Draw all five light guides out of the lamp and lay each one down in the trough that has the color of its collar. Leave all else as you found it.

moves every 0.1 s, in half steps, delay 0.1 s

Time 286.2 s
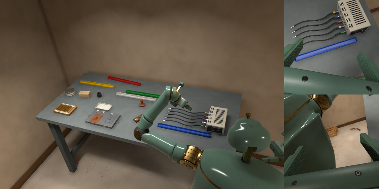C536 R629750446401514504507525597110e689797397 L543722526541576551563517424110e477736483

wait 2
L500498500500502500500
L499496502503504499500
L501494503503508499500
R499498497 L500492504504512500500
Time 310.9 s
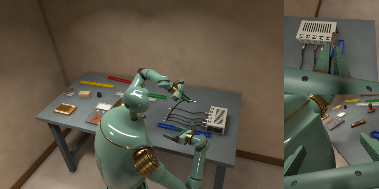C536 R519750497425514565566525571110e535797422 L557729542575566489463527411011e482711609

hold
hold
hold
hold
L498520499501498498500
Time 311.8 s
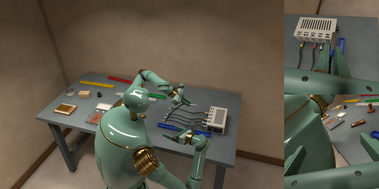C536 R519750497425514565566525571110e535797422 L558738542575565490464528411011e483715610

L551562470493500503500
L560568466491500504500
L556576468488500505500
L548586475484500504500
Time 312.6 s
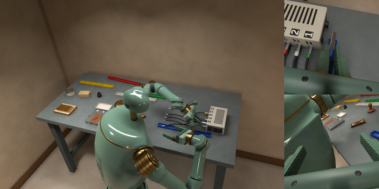C536 R519750497425514565566525571110e535797422 L576773533570568479463509407011e497737604

L507582497489500503500e496554500
L504568500491500504500
L503550502493500503500
L500526500
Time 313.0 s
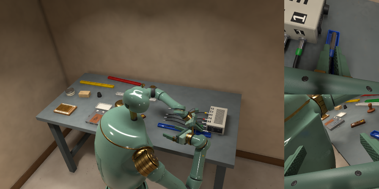C536 R519750497425514565566525571110e535797422 L578789532568568474463501407011e497749604

hold
hold
hold
L498498499500500500510
L498498499500500500508
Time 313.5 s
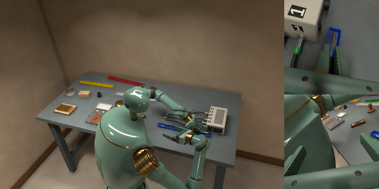C536 R519750497425514565566525571110e535797422 L578792532568568473463501407011e496751604

hold
hold
hold
hold
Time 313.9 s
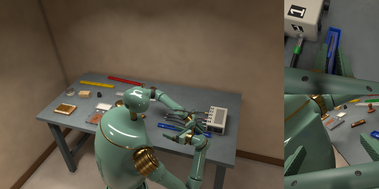C536 R519750497425514565566525571110e535797422 L578791532568568473463501407019e496751604

hold
L502480508498500499503
L507462520498500499508
L512448542
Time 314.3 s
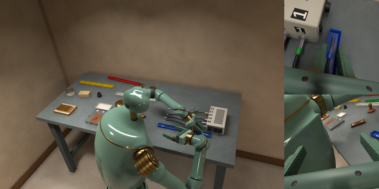C536 R519750497425514565566525571110e535797422 L579789533568568473463500407027e496751604

L517446561
L523464579
L528486594
L528504594
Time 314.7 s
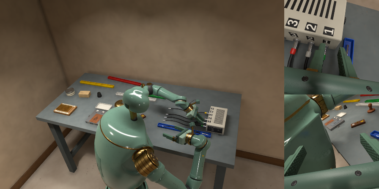C536 R519750497425514565566525571110e535797422 L583780547568568473463500407027e491745609

L525512587
L518514567
L513510545
L506504522
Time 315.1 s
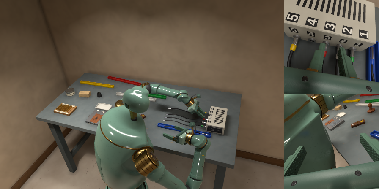C536 R519750497425514565566525571110e535797422 L588783564568568473463500407027e486746612

L502500508500500500500
hold
hold
L505518496
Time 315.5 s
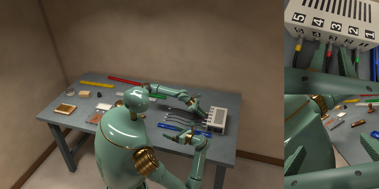C536 R519750497425514565566525571110e535797422 L588783566568568472463500407027e486747612

L509534493
L510540494
L507534497e507510492
L501526498
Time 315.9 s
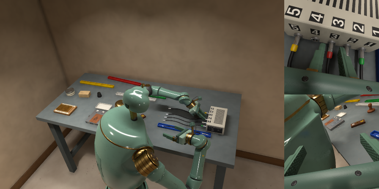C536 R519750497425514565566525571110e535797422 L590790565568568472463500407027e487750611

L498516499
L498508499
hold
hold
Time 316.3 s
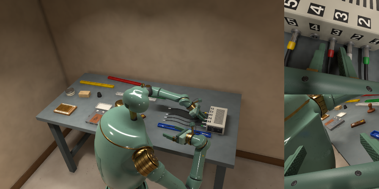C536 R519750497425514565566525571110e535797422 L590793565568568473463500407027e487751611

L498498499500500500473
hold
hold
hold
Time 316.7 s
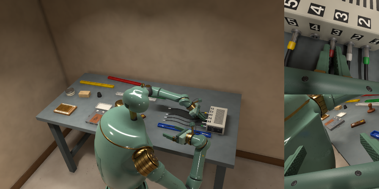C536 R519750497425514565566525571110e535797422 L590793565568568473463500407010e487751611

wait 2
L493498500
L485498505
L474498508
L465498512
L464498514502502501500
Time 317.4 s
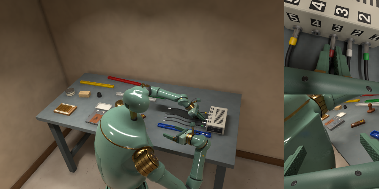C536 R519750497425513565566525571110e535797422 L587793566568568473463500407010e485751612

L467494513
L473474510
L479446508
L479418508
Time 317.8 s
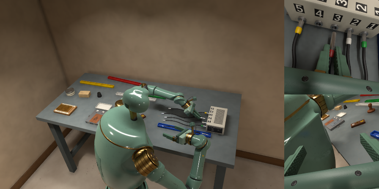C536 R519750497425514565566525571110e535797422 L581790568568568473462501407010e479750616

L475402511
L473394510
L473394510
L473398510
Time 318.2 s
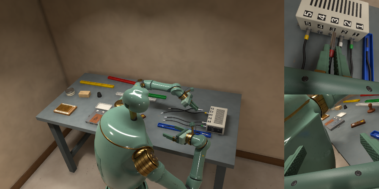C536 R519750497425513565566525571110e535797422 L576769571568568473462501407010e475741618

L476406509
L479418508e486460503
L482430508
L483440509
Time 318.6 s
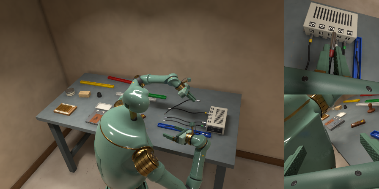C536 R519750497425513565566525571110e535797422 L571751573568568473462500407010e471733620

L486448512501500498500
L484452523504500498500
L481454533505500499500
L477452542508502498500
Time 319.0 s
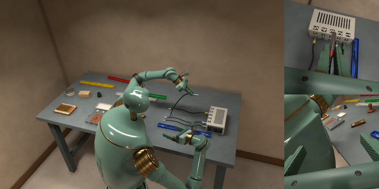C536 R519750497425514565566525571110e535797422 L567740576569568474462502407010e469728620

L477452551509502496500
L475454562510502494500
L473454570513502494500
L469458579516502493500
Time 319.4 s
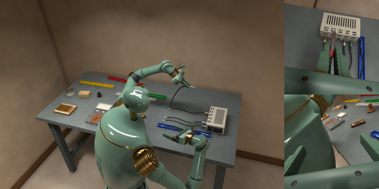C536 R519750497425513565566525571110e535797422 L562730588570567477461510408010e463725621

L470464587517502491500
L471476597520502491500
L472486602520502491500
L474494603520502491500
